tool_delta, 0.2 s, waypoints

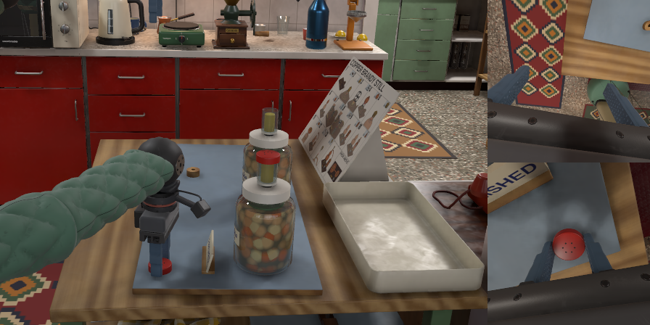R -137 633 1080, 0 100 0, -14 0 -99, 44. L -237 284 1847, 0 100 0, 0 0 -100, 110. Camera 661, 1 36 93, 100 -4 0

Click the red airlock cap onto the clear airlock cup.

R502494480500500500490 L500500500500500500500
